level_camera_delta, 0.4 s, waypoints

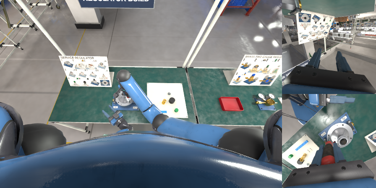R -95 705 349, 0 100 0, -89 0 46, 30. L -251 767 258, -75 -3 66, -64 -22 -74, 49. Base. Camera 942, 0 89 45, 100 0 0

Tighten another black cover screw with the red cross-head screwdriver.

R498500499500398500471 L500500500
